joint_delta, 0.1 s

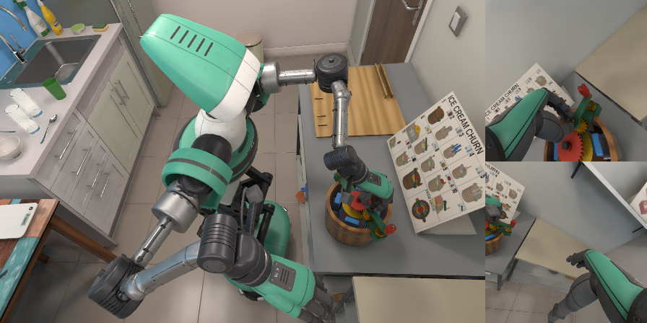R joints 73 101 -22 114 -78 94 -160, 348 -414 430, 0 0 -100, 100 -1 0, 96, tips 15 -12 123, 21 106 124, 4 106 125, -13 107 122, -28 104 102. L joints 106 11 -94 95 59 -87 92, 512 -81 223, 7 -1 -100, -99 -11 -7, 7, tips 14 -35 124, 23 -56 126, 6 -58 125, -10 -43 56, -22 -42 51. Torso joints 268. Base. Camera 368 -540 1004, -29 53 -80, 94 32 -13

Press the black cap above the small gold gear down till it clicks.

Rt500500500 L495500496501495503503493t503491497i499507498m500502499r500500500l501501501 B500500500
